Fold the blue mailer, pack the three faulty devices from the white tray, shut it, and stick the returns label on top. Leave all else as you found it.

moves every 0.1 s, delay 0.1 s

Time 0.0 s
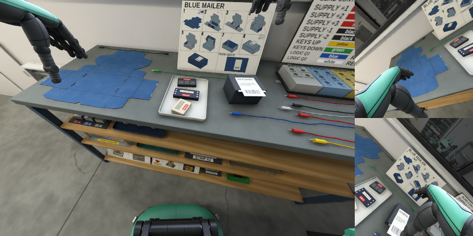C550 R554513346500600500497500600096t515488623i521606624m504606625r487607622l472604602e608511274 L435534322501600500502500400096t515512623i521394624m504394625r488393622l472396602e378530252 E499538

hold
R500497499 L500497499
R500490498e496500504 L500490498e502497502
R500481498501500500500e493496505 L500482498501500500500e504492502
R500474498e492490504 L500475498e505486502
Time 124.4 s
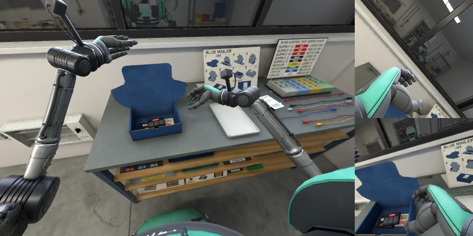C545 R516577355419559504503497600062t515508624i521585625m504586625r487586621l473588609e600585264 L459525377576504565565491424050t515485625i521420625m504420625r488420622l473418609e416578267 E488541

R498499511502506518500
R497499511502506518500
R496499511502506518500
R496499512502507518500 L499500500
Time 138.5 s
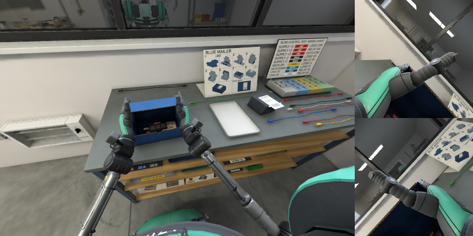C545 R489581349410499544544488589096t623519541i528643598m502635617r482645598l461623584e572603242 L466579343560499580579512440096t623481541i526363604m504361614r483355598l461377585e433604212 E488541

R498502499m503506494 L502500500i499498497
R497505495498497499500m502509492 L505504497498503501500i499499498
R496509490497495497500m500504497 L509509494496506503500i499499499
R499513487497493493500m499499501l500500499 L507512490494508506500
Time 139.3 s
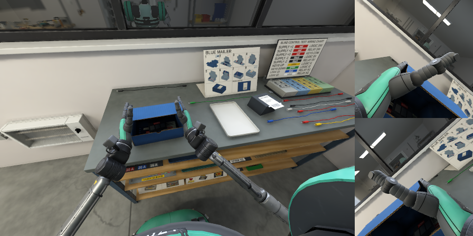C545 R490587343407513535534487593096t623519541i529645595m506643611r482645598l461624584e587597247 L468585338568512572571514431096t623481541i524356596m506358611r483355598l461377585e418599211 E488541

R495503499499498500500m494489509 Lm493513509
R495502499m493486509 Lm494514509
R500500501500500500500m493486509 L500500501500500500500m495514509
Rm494489506 Lm498513508
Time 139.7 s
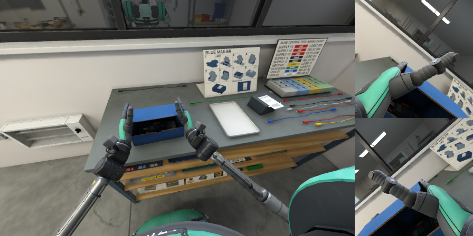C545 R490587343407513536534486593096t623519541i527644597m504641613r482645598l462623584e587597247 L468585338568514572571515431096t623481541i524357597m502361614r483355598l461377585e417599212 E488541

Rm498492504 Lm502507506
Rm502497501 Lm507499501
Rm506501499 Li500500499m510494496
Rm508505496 Lm510492493
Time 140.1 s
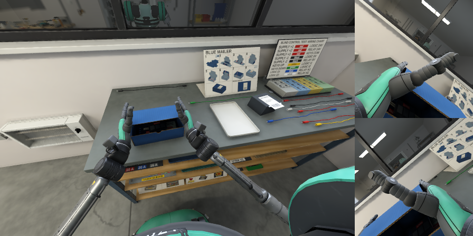C545 R491587343408513537535485593096t623519541i528642599m501635616r482645598l462623584e587598246 L467585338567514573571516432096t623481541i525357598m502364617r483355598l461377585e417599211 E488541

R498505497498496496500i501503497m509507495 L503504497497503502500m507492491
R499511492497493490500m504506496 L504511492493506507500m500494493
R502517489497492485500m497501500 L502516489490507511500i500499500m492499499
R505519488497493483500m491495504 L500519488490506513500m493504504
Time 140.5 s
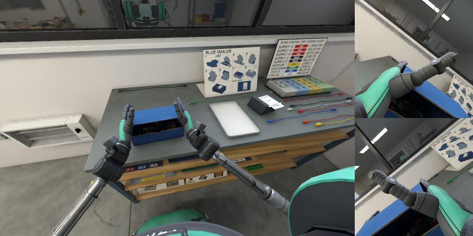C545 R490589342407520532529485594096t623519541i530646594m511643611r482645598l462623584e592594250 L469587336569520569568515428096t623481541i525356596m511355608r483355598l461377585e412596212 E488541

R504516491497495487500m487489509 L501516490492504511500m495506507r499500500
R501510496497497493500m487486510 L502509496m494509508
Rm488485510 Li500501501m493510508
Rm492484509 L500500501499501500500m496509507
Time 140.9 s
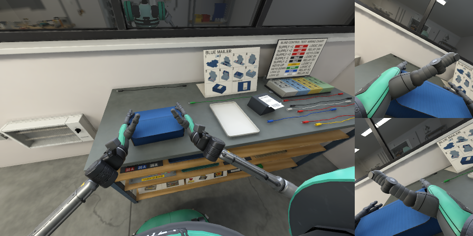C545 R492595338411537526521483596096t623519541i529645595m502640613r482645598l462623584e601587256 L469594332569536563562516423096t623481541i525356596m503359613r482355597l461377585e402590214 E488541

Rm497487507 Lm502500500
Rm503491505 Lm504496497
Rm508499501 Lm504495496r501501501
Rm512507496 Lm502497497
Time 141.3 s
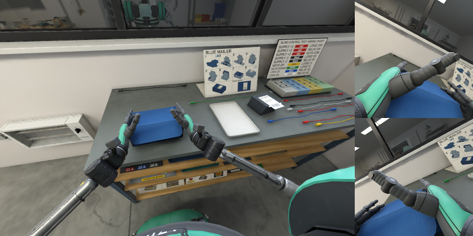C545 R492595338411538525520483596096t623519541i529645595m500632618r482645598l462623584e601586256 L469594332569537562561516422096t623481541i524356596m502364617r482354597l461377585e402590214 E488541

R501493504499500504500m512511492 L497493503501500497500r501502501
R504481511500500509500m504511492e502497504 L492482508503500493500r500503502e497498503
R511473517499499513500m495503498 L483474511504501488500r499503502e490492503
R520471521496496515500m492498502 L473472510504504485500r498500501e481484500
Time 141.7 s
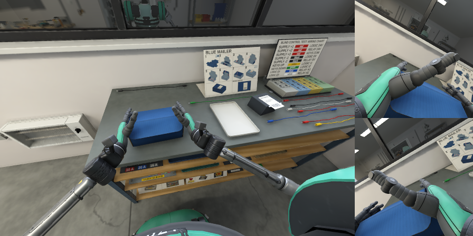C545 R493592340409532525521485597096t623519541i529645595m513642612r482645598l462623584e601586257 L467590334571532563562515423096t623481541i524356596m504361614r484356598l461377585e401589215 E488541

R530476523495493516500 L463477507503507483500r499499500e475476495
R537483524495490516500 L456484504502510483500r500498499
R540490522495489514500 L454491502502511485500
R539494520496490513500 L457496501502510487500
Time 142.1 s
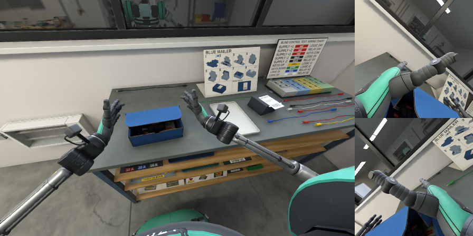C545 R503582348402512514514495599096t623519541i529645595m505640614r482645598l462623584e609577261 L454580336582512556556505417096t623481541i524356596m504361614r482356598l461377585e392580213 E488541

R528497514498494509500 L469498500501507491500
R513499507499497504500 L486499499
R502500501
hold
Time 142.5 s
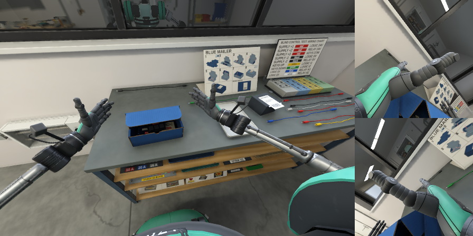C545 R515580354400500504504501600096t623519541i529645595m505640614r482645598l462623584e614569263 L441578336588500548548499412096t623481541i524356596m504361614r482355598l461377585e386573212 E488541

hold
hold
Lt500499500
L500500500t499491504m500499499
Lt487460519i501501500m500495497
